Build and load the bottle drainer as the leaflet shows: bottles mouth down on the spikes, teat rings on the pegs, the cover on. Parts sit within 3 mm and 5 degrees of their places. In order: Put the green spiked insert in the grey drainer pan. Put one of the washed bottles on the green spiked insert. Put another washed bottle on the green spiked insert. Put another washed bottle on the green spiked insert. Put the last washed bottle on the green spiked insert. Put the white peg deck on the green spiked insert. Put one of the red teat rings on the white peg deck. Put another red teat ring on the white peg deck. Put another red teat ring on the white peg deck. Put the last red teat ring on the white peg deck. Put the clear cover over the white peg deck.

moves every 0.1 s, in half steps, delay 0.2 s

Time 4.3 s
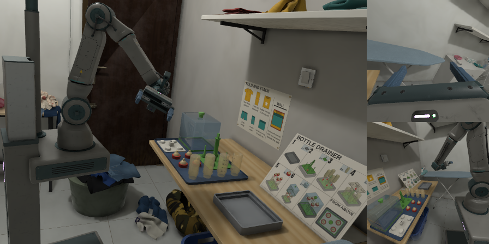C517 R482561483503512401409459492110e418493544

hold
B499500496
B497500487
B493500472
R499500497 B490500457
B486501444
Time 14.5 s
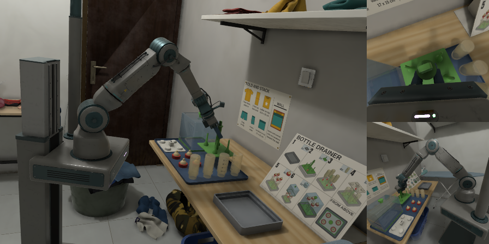C517 R563609604560580505510499400022e479516548

R510394456
R512424425
R518456399
R522488386
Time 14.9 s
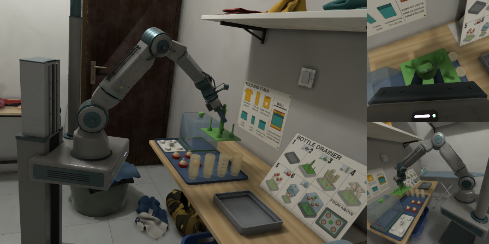C517 R564591594560580505510498400022e472508538

R521502381
R520510380
R520510380
R520510380
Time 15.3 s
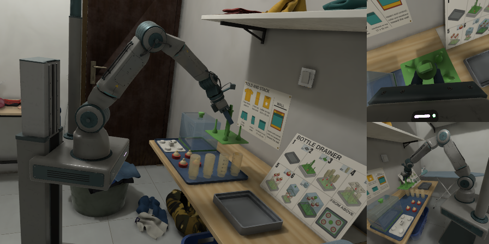C517 R568591573560580505510498400022e468504527

R520508380
R520508380
R519510382
R520512380
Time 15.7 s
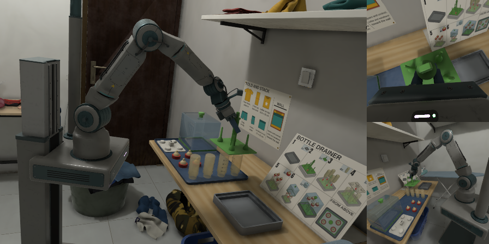C517 R573593549560580505510498400022e467504516

R519514382
R514522382
R509530385
R504542387
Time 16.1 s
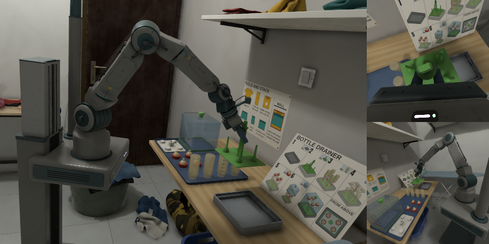C517 R577597525560580505510498401022e468506502

R501554394
R494566400e508536428
R488572410
R485568422503502499500e506538440
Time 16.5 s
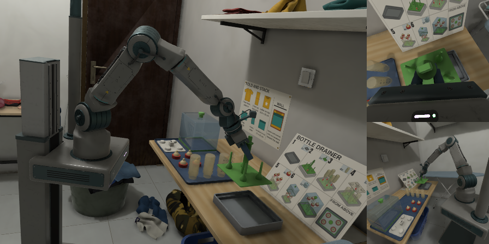C517 R577609501560580505510498401022e469512488

R487558438
R493534465500500500500
R496512488
R499500502
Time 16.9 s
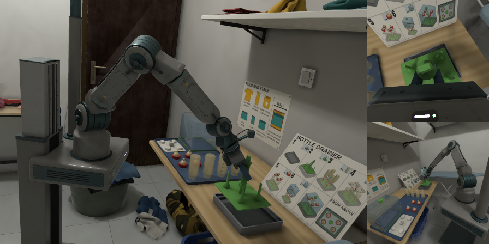C517 R575619490560580505510499400022e470519478

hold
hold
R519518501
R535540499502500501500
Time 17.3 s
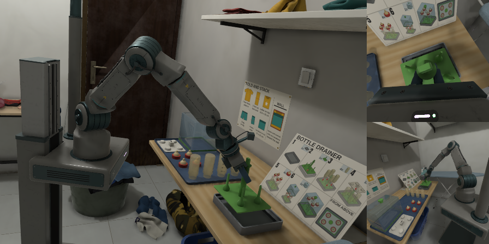C517 R575619491560580505510499400022e471519479

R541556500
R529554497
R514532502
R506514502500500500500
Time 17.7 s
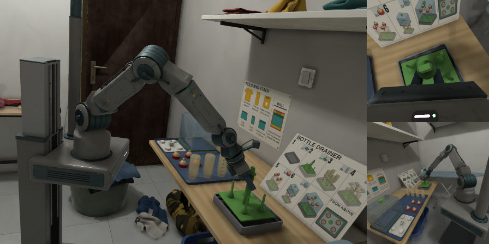C517 R582629491559580505510499400021e479526478

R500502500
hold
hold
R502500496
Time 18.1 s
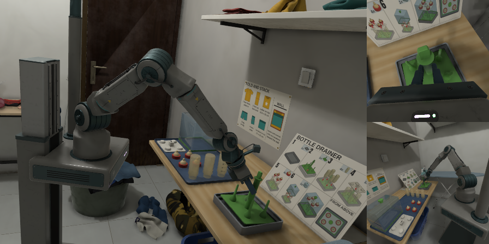C517 R582630491559580505510499401000e480527479

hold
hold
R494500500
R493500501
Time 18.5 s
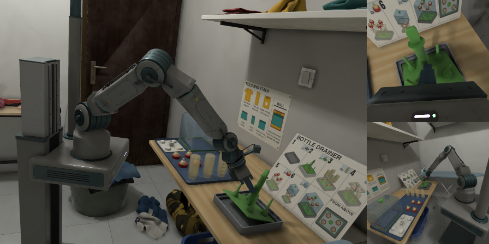C517 R582630491559580505510499400000e480527479

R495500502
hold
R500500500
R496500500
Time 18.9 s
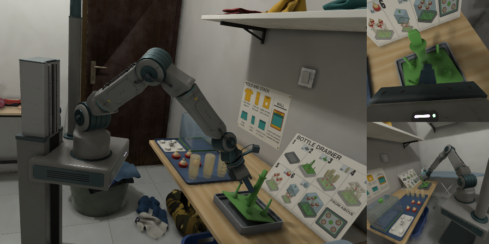C517 R581630491559580505510499400000e480526479

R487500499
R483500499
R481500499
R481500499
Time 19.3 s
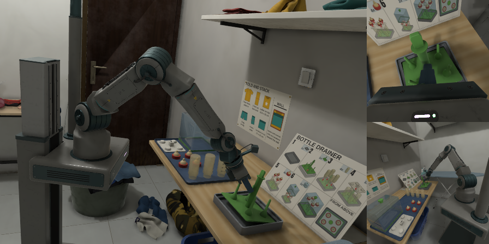C517 R579630490559580505510499400000e479525480

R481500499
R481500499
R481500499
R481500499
